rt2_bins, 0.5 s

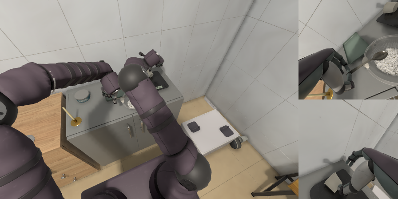R 767 -373 114, 37 3 -93, 51 -84 18, 68, tips 15 0 140, 24 84 141, 6 84 141, -9 32 70, -22 32 62. L 562 -19 108, -1 13 -99, -100 -7 0, 0, tips 16 -31 121, 17 -50 123, 7 -36 69, -9 -35 60, -22 -34 54. Camera 44 -30 692, 58 -25 -77, -39 -92 0

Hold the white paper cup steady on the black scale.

0 141 139 120 125 183 88 101 128 128 128 128 128 128 128 128 128 128 128 128 128 128 128 128 128 128 128 128 128 255 128 128 128 128 128 128 128 128 128 128 128 128 128 128 128
